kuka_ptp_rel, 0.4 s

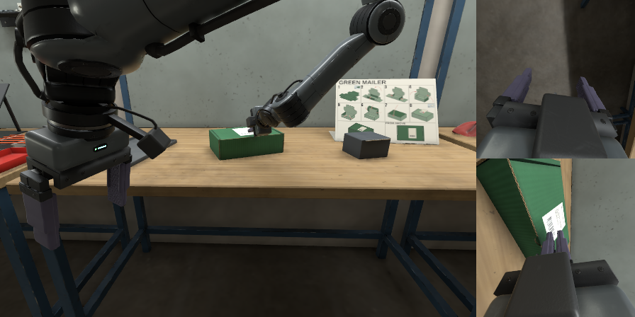R joints -12 9 -28 66 65 -14 -51, 352 -385 113, 57 -70 -42, 27 -32 91, 9. L joints -20 15 1 101 -29 -63 34, 355 291 144, 26 0 -97, 0 -100 0, 92. Torso joints 762. Base. Camera 57 484 323, 35 -87 -34, -93 -37 -2

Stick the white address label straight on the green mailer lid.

R: PTP_REL {A1 -3.99, A2 6.33, A3 6.32, A4 17.39, A5 -13.15, A6 -21.05, A7 -4.12}
R: GRIP(32.4)
L: PTP_REL {A1 -0.02, A2 0.01, A3 0.16, A4 0.03, A5 -0.14, A6 -0.01, A7 0.00}
